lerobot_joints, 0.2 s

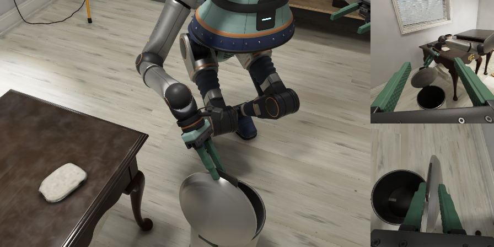R joints 16 38 2 95 -127 71 -38, 545 -360 609, 62 25 -75, 57 -80 20, 22. L joints 26 49 -13 122 120 -54 135, 390 87 873, 16 -98 -7, -99 -16 -3, 80. Torso joints 83. Camera 996 -633 1327, -65 26 -72, 37 93 0
{"right_j1.pos": 15.7, "right_j2.pos": 38.3, "right_j3.pos": 1.6, "right_j4.pos": 95.1, "right_j5.pos": -126.9, "right_j6.pos": 71.3, "right_j7.pos": -37.7, "right_grip.pos": 28, "left_j1.pos": 25.8, "left_j2.pos": 49.1, "left_j3.pos": -13.2, "left_j4.pos": 122.3, "left_j5.pos": 120.1, "left_j6.pos": -54.0, "left_j7.pos": 134.5, "left_grip.pos": 100, "t1.pos": 83.2}

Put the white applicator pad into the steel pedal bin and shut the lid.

{"right_j1.pos": 25.6, "right_j2.pos": 39.1, "right_j3.pos": -0.6, "right_j4.pos": 82.9, "right_j5.pos": -125.0, "right_j6.pos": 74.9, "right_j7.pos": -38.4, "right_grip.pos": 28, "left_j1.pos": 25.8, "left_j2.pos": 49.1, "left_j3.pos": -13.2, "left_j4.pos": 122.3, "left_j5.pos": 120.1, "left_j6.pos": -54.0, "left_j7.pos": 134.5, "left_grip.pos": 100, "t1.pos": 83.1}
